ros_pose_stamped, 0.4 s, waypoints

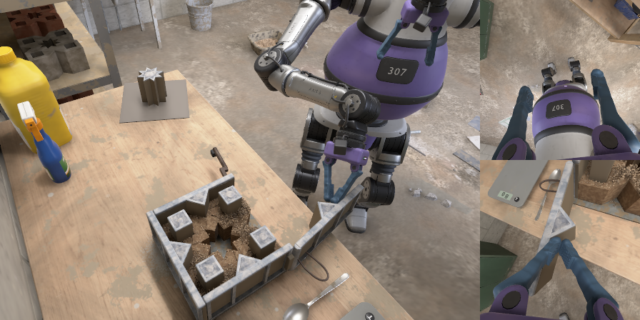R 692 -188 977, 66 -9 -74, -49 -80 -34, 0. L 371 -63 1172, 0 0 -100, 0 -100 0, 100. Camera 1174 -328 1570, -67 -11 -73, -20 98 4
right_pose: {position: {x: 0.6920, y: -0.1878, z: 0.9774}, orientation: {x: -0.883, y: 0.305, z: -0.350, w: 0.070}}
right_gripper: {position: 0.0000}
left_pose: {position: {x: 0.3711, y: -0.0634, z: 1.1724}, orientation: {x: -1.000, y: 0.000, z: 0.000, w: 0.000}}
left_gripper: {position: 0.1000}

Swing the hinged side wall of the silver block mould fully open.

right_pose: {position: {x: 0.7108, y: -0.1553, z: 0.9775}, orientation: {x: -0.883, y: 0.305, z: -0.350, w: 0.072}}
left_pose: {position: {x: 0.3712, y: -0.0634, z: 1.1723}, orientation: {x: -1.000, y: 0.000, z: 0.000, w: 0.000}}
